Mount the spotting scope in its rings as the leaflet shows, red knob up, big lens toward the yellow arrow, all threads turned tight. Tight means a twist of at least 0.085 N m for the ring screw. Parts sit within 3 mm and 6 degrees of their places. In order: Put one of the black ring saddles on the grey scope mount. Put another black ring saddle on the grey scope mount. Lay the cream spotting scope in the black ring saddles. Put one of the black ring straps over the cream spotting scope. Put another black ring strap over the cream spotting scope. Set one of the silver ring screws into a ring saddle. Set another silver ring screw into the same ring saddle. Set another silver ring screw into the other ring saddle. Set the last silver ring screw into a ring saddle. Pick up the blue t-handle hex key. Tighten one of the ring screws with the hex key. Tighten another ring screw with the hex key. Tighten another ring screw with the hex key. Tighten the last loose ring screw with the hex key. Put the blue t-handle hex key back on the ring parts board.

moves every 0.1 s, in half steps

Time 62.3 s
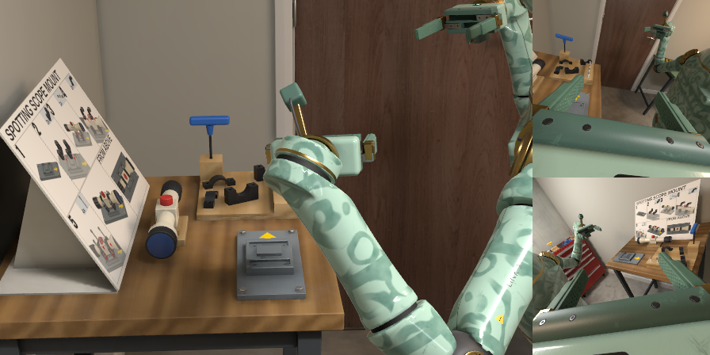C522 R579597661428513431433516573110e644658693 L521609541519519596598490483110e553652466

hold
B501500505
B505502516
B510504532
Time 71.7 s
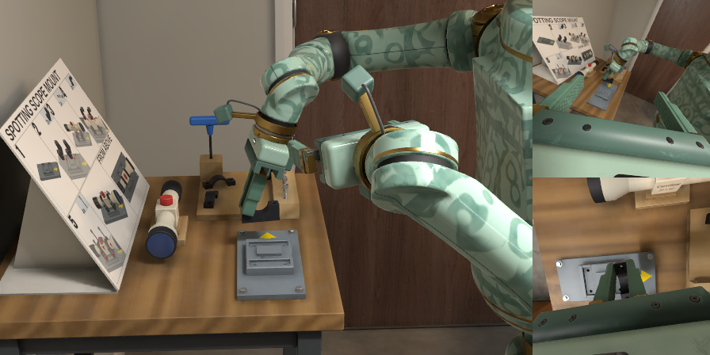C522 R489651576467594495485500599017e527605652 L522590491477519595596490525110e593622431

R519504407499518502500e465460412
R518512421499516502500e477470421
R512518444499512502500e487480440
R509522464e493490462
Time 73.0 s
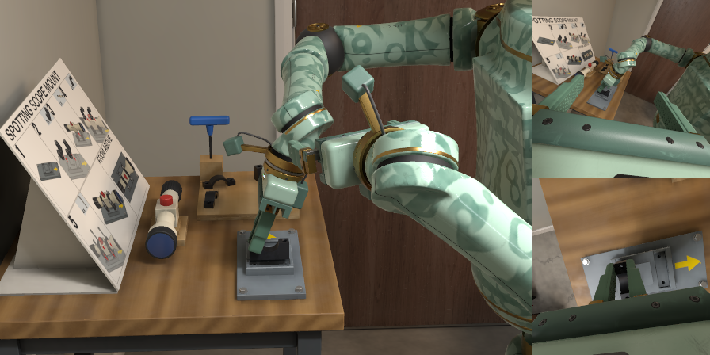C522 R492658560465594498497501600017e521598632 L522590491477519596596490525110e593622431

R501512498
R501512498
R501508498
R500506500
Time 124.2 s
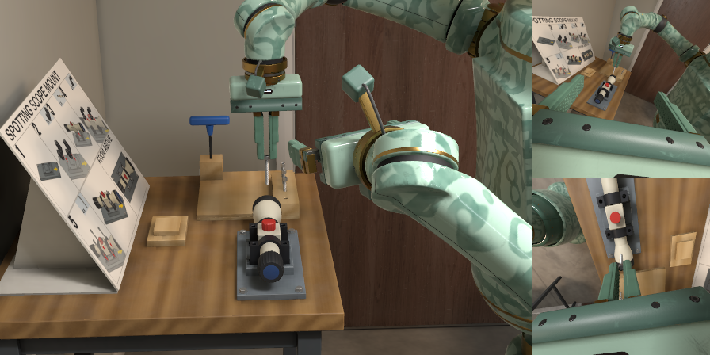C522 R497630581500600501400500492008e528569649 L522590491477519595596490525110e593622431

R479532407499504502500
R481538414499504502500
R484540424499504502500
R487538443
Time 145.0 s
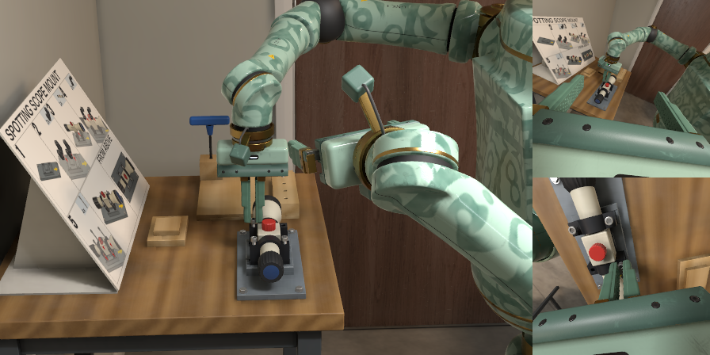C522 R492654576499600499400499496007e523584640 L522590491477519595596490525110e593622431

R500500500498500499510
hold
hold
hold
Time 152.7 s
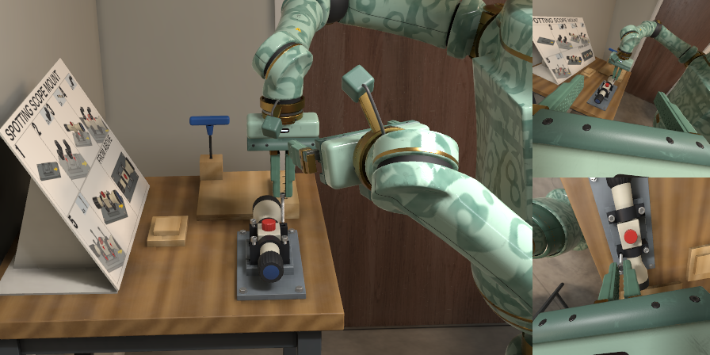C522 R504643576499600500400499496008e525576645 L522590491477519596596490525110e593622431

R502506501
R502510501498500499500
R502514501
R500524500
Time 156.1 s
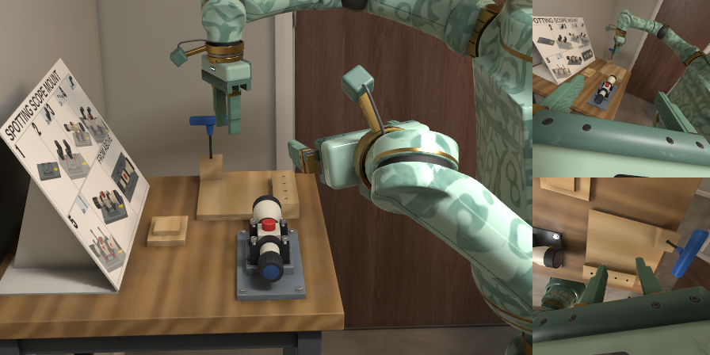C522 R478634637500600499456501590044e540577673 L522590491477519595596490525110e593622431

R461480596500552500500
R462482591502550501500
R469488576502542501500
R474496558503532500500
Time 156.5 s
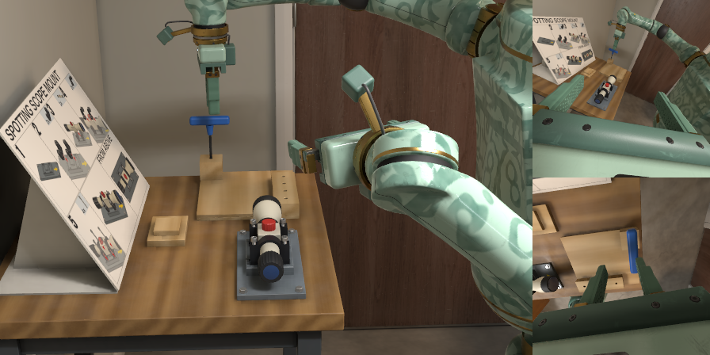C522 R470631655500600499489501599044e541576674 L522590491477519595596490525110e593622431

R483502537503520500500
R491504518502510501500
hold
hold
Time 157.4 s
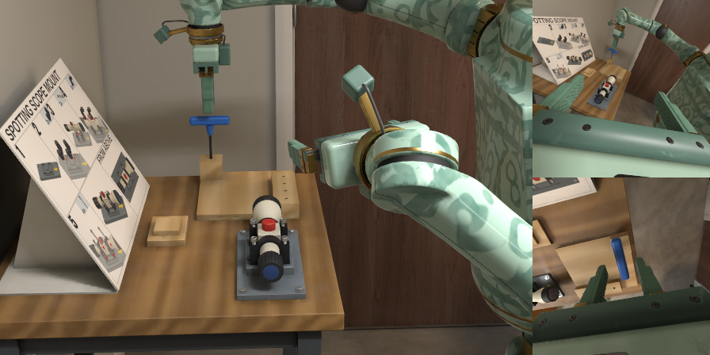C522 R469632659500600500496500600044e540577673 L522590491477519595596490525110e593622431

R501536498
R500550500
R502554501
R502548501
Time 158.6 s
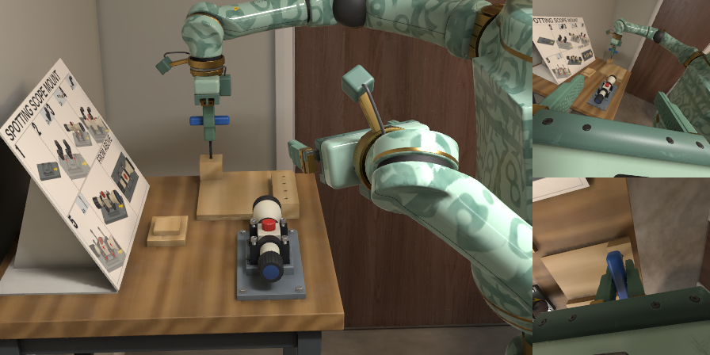C522 R468647659500600500496500600015e539585673 L522590491477519595596490525110e593622431

R500498500
hold
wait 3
R503494500
R503486500
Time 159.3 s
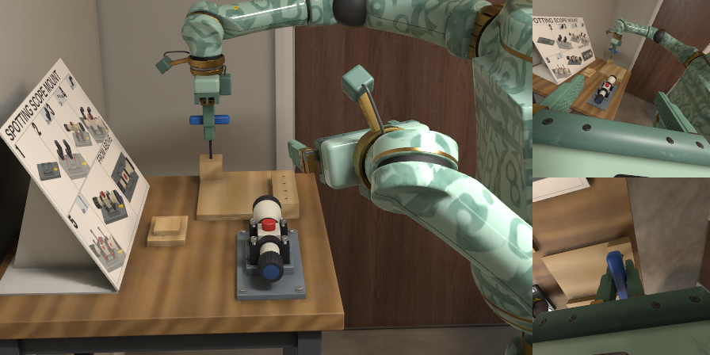C522 R469646659500600500496500600015e539584673 L522590491477519595596490525110e593622431

R500476500
R500466500
R500458500
R501456498
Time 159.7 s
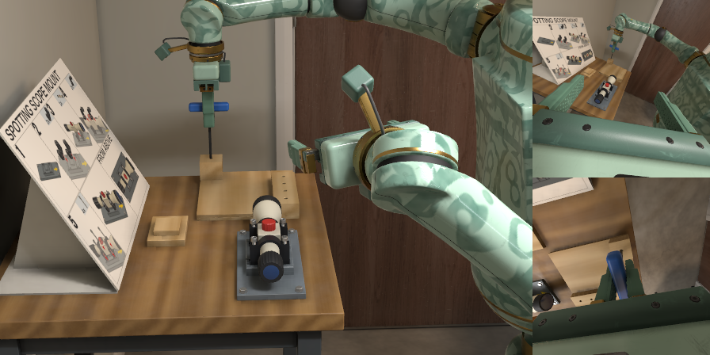C522 R468639659500600500496500600015e539581673 L522590491477519596596490525110e593622431

R504460495500498500500
R504464488500492500500
R507470470500478500500
R512478450500464500500
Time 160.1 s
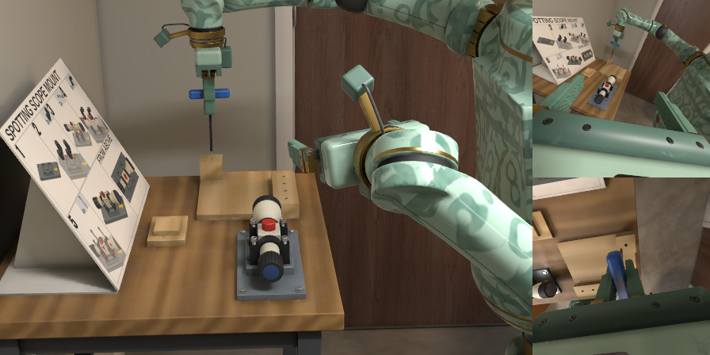C522 R469632655500600500485500599015e540577673 L522590491477519595596490525110e593622431

R520484425500448500500
R523490408498434499500
R524492396498426499500
R525492392498422499500
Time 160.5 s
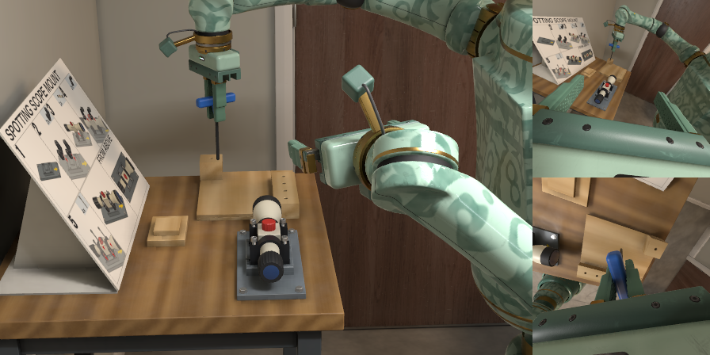C522 R474630635500600500440500580015e538575670 L522590491477519596596490525110e593622431

R527492393500422500500
R527492393500422500500
R527492393498422499500
R527492393498424499500
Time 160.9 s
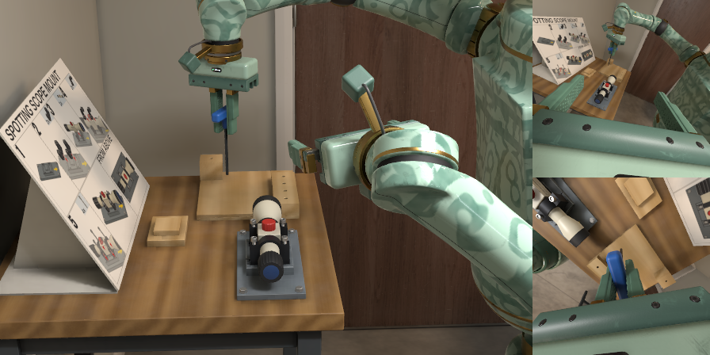C522 R480629612500600500406500534015e534572662 L522590491477519595596490525110e593622431

R526492395498424499500
R527492393497422500500
R524492393499422502500
R526494395500424500500
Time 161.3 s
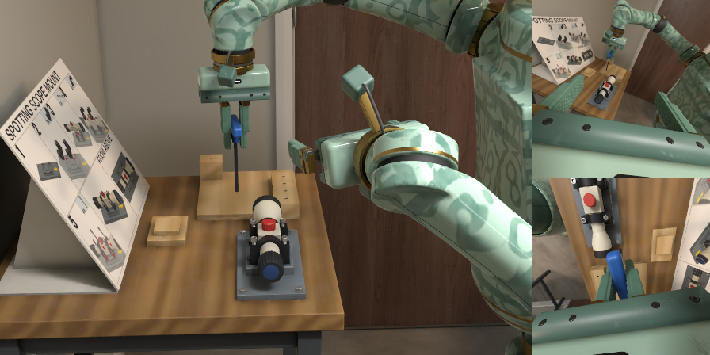C522 R485627589500600500403500477015e528569650 L522590491477519595596490525110e593622431

R527494393498424499500
R526494395498424499500
R522498402500428500500
R521504414499438502500
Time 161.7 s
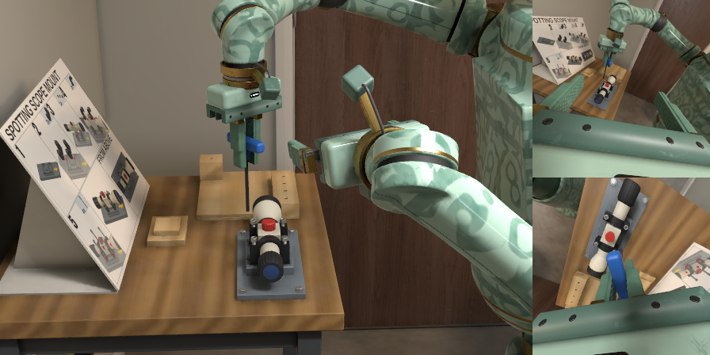C522 R490627567500600501429500430015e525567633 L522590491477519595596490525110e593622431

R518514436497454500500
R511520458497468500500
R505522479500484500500
R502518494
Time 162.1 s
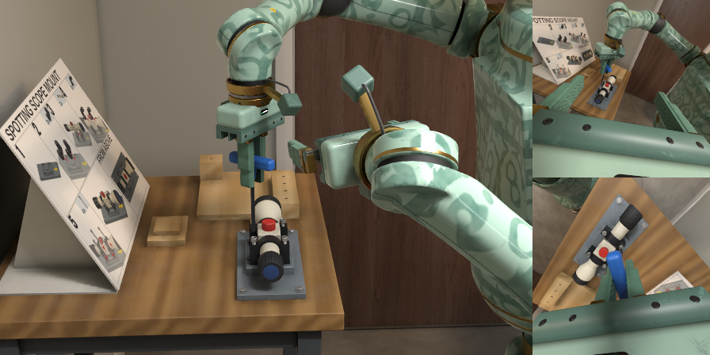C522 R492631559500600500444500417015e523569625 L522590491477519595596490525110e593622431

R500508500500500500500
hold
R502498501
hold
R502500501
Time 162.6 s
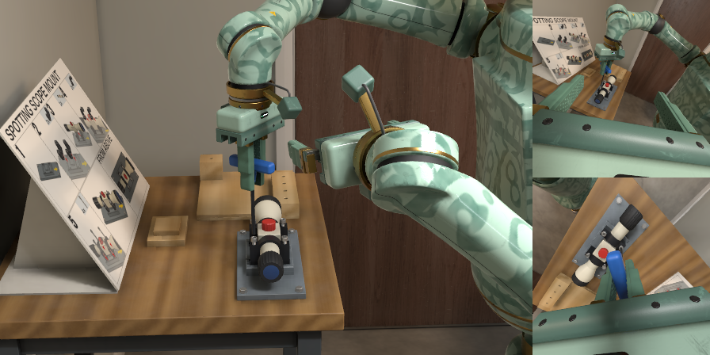C522 R492632559500600500444500417015e523570624 L522590491477519595596490525110e593622431

R502504501
R502510501499500502500
R502510501
R502508501500510500500
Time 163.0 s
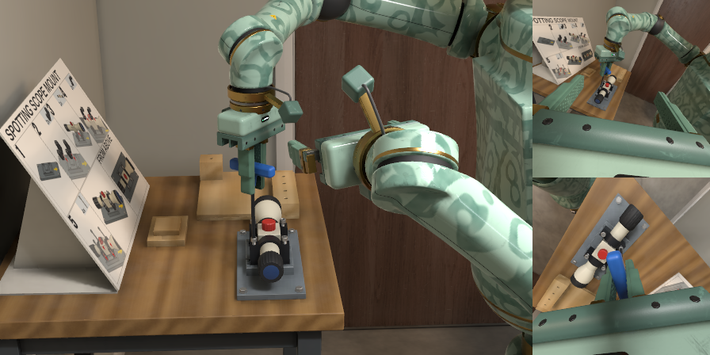C522 R492634559499600499444499417015e523571625 L522590491477519596596490525110e593622431

R502506501500544500500
R500504500500580500500
R500502500500604500500
R500502500500616500500
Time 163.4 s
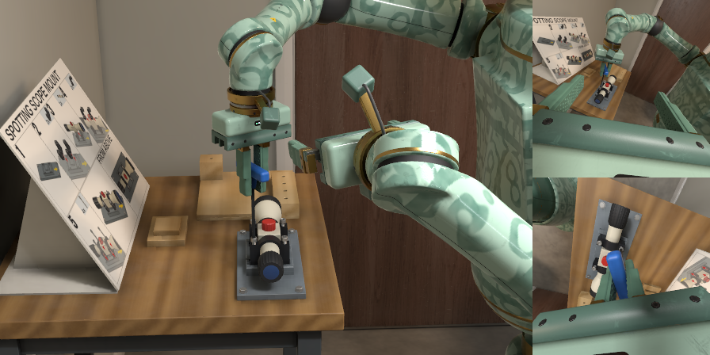C522 R492634559500600500411500455015e523572625 L522590491477519595596490525110e593622431

R500502500500620500500
R500502500499622502500
R500502500499622502500
R500502500500622500500
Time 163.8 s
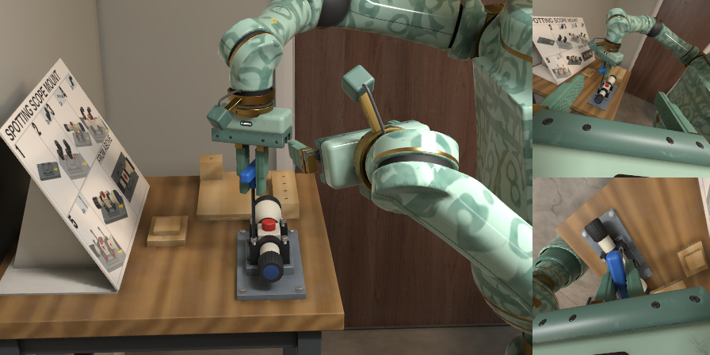C522 R492634559499600500409500541015e522574625 L522590491477519595596490525110e593622431

R500502500500622500500
R500502500500622500500
R499502502499622502500e495526504
R499502502499622502500
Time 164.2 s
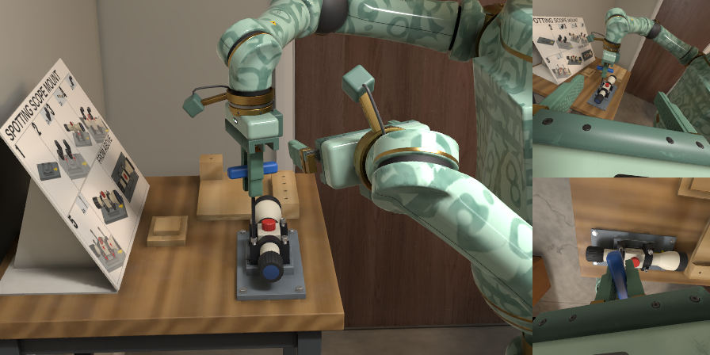C522 R492634559500600500475500597015e522578626 L522590491477519595596490525110e593622431

R499502502499622502500
R499502502500622500500
R499502502500622500500
R499502502500622500500
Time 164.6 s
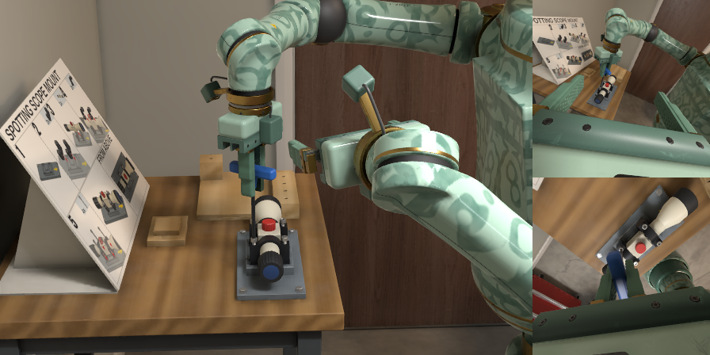C522 R492635559500600500560500580015e521582626 L522590491477519595596490525110e593622431

R500502503500622500500
R502502501500620500500
R502502501500622500500
R502502501500620500500
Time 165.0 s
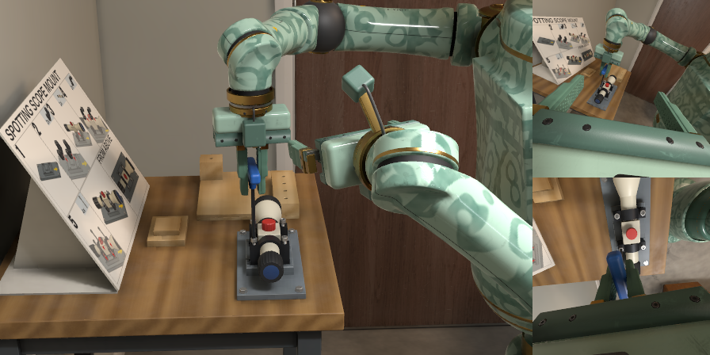C522 R492635560500600500600500504015e521586626 L522590491477519595596490525110e593622431

R502502501500612500500
R502502501500598500500
R500502503500562500500
hold
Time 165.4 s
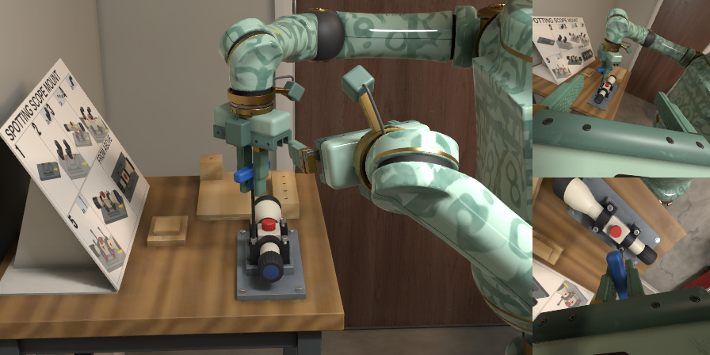C522 R493635560500600500580500441015e520589626 L522590491477519595596490525110e593622431

hold
hold
R500492500500488500500
R501486498500472500500
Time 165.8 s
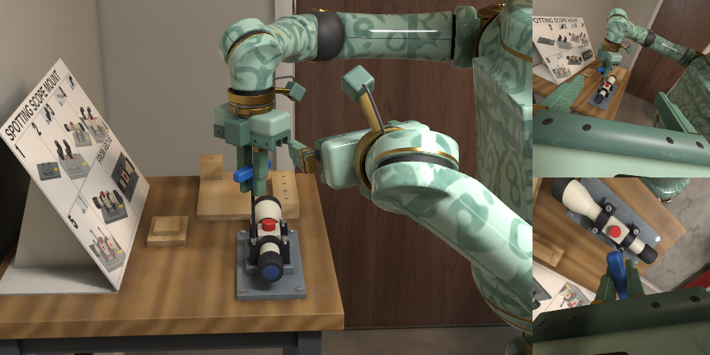C522 R492634560500600499581500442015e521589626 L522590491477519596596490525110e593622431

R501484498500440500500
R502490501500412500500e500484497
R500496503500392500500
R499498502500384500500
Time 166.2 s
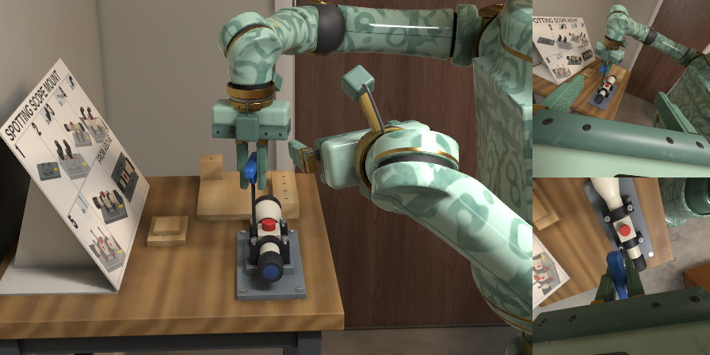C522 R492632560500600499600500497015e521586626 L522590491477519596596490525110e593622431

R500498500502380501500
R501498498500380500500
R501500498500380500500
R500498500500378500500
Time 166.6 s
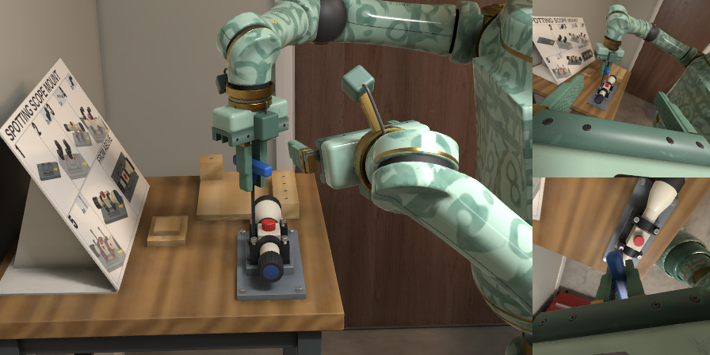C522 R492632559500600500566500575015e521580626 L522590491477519596596490525110e593622431

R502498501500378500500
R502498501500378500500
R503498500500380500500
R501498498500380500500
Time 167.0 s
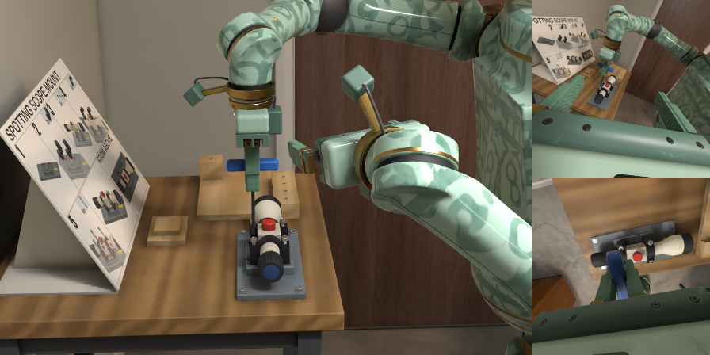C522 R493632559500600500483500598015e522576625 L522590491477519596596490525110e593622431

R500500500500380500500
R500500500500378500500
R502498501498378499500e500496500
R502498501500380500500
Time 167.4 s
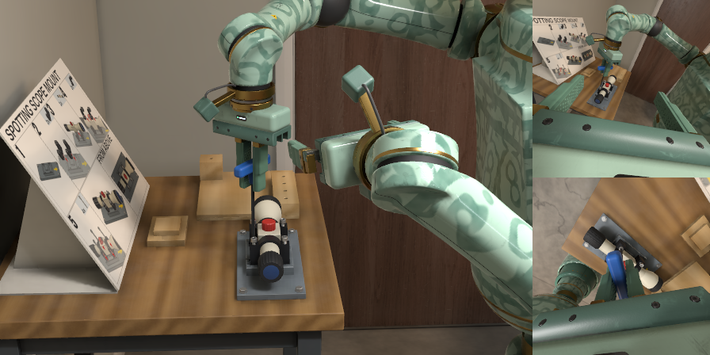C522 R492632559500600500412500548015e522574625 L522590491477519596596490525110e593622431

R502500501500380500500
R503498500500378500500
R503498500500378500500
R502498501500380500500
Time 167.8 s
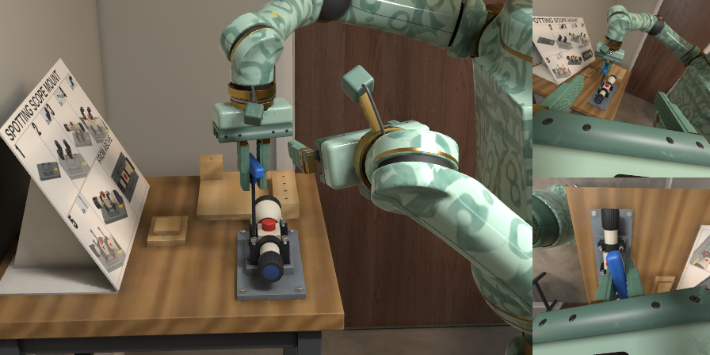C522 R493632559499600500408499462015e523571625 L522590491477519596596490525110e593622431

R502498501500380500500
R500500500500380500500
R500500500501386498500
R500498500501398498500
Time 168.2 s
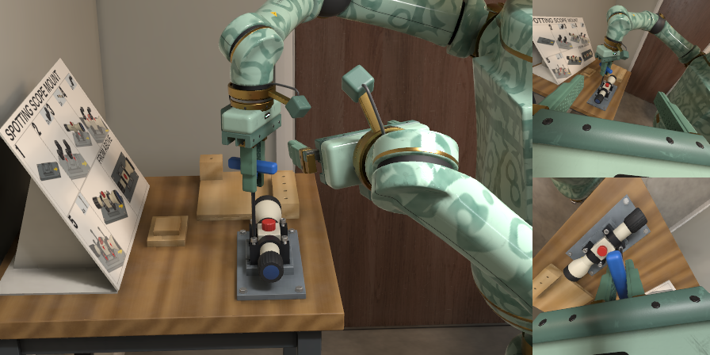C522 R493633559499600499469499405015e523569625 L522590491477519596596490525110e593622431

R502498501500436500500
hold
hold
R500500500500500500500
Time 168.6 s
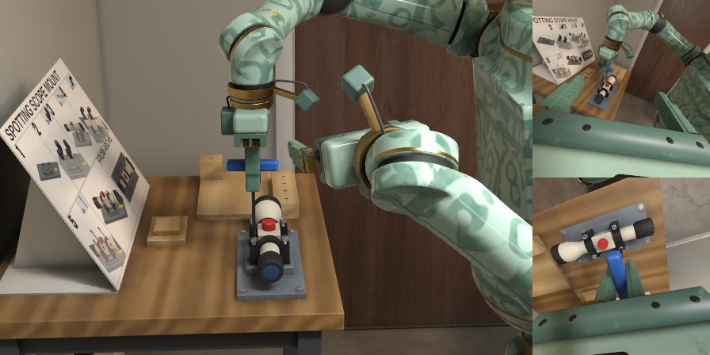C522 R493632559500600499497499400015e524569625 L522590491477519596596490525110e593622431

hold
hold
R502502501
R500506503
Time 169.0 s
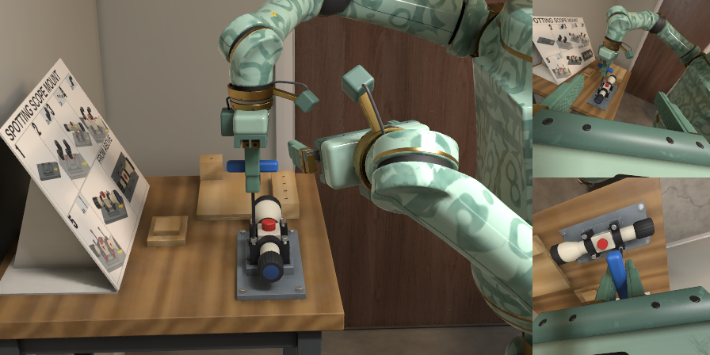C522 R493633559500600499497499400015e524569625 L522590491477519596596490525110e593622431

R500508503500502500500
R502508501500512500500
R500506500500550500500
R500502500500590500500
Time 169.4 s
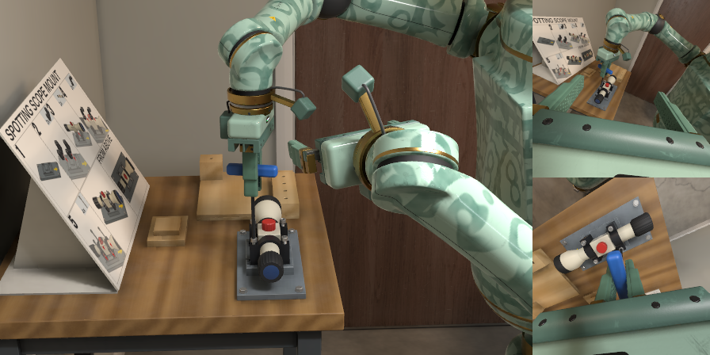C522 R492635559500600499472499404015e523570625 L522590491477519595596490525110e593622431

R500502500500612500500
R500502500500620500500e496516502
R500502500500622500500
R500502500499622502500
